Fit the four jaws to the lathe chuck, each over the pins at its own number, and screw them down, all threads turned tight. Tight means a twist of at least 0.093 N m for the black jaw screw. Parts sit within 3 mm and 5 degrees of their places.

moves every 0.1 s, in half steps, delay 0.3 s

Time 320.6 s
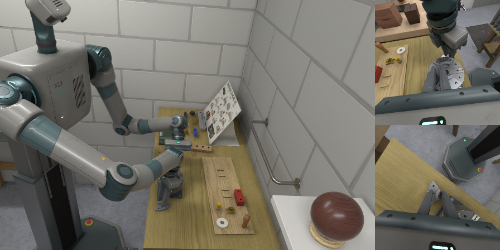C533 R488762474485598492450500587030e454668412 L504741498502569428400500498012e427722574

hold
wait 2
R497486497 L497486497
R497470497501502498500 L498474499
R498444499501512498500 L500464506503496500500
R498422499501528496500 L506462518506492500512
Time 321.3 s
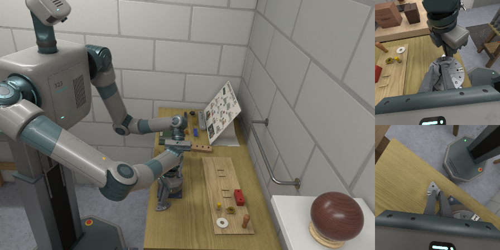C533 R488762474485598491450500587012e454668413 L504742498502569428400500498024e426722574

R497398503502550494500 L517470545508486499500
R498386506502570494500 L529482574511482499500
R498388514504584495500 L539494609513478498500
R500398521503592497500e499482476 L545500630514476496500
R500414534503596497500 L545504645513474498500
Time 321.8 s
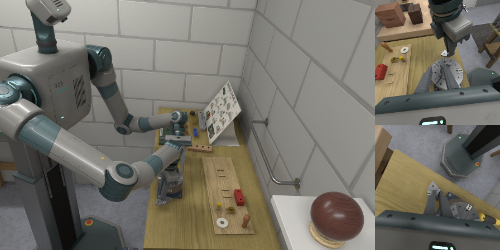C533 R488749474486599494464501593012e455663407 L505736502505571430400500493036e428721576

R501428543501596498500 L542506648513472500500
R502444551502598501500 L540508648513470503500
R504458558502598501500 L538510650515468504500
R503476565502598501500 L534514652515464507500
R503492565502596501500 L530518651515460510500
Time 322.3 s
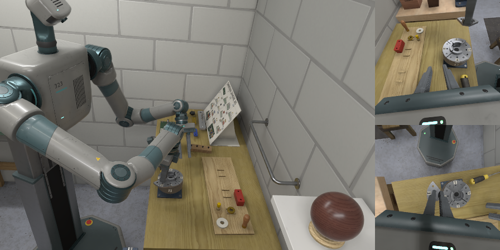C533 R489728480489599505533499594012e455658402 L515736530518577439403503475036e427717590

R501510561502594501500e494542542 L526526643515458513500
R500524552504590501500 L523536631515456513500
R499538538504578501500 L518542609515458513500
R499544526506564502500 L513546584514462512500
R498544512504544501500 L507544553511470509500
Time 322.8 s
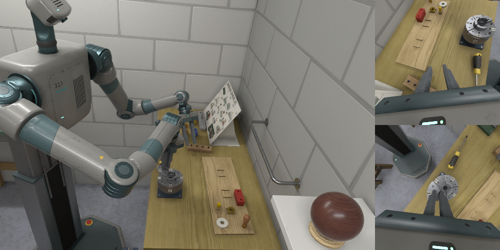C533 R490723494495599512589499545012e456662410 L523740565527585455414500449036e425712601

R499540504504528501500 L504538529509478505500
R497526500503514500500 L501524511506486502500
R497512500 L499512502
R496502499
hold
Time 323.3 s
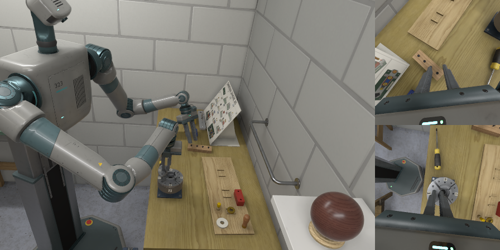C533 R490733500500599517600500501012e452673413 L527750583530590470431499428036e424712602

hold
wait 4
R497498500
R497504500
R497508500
R498510499
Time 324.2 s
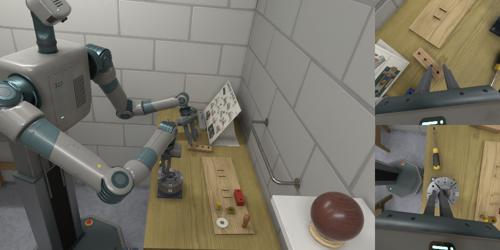C533 R490735500500598517600500498012e451674413 L527752583531591472433500426036e424713601

R498510499
R498510499
R496510499
R496510499
R496510499
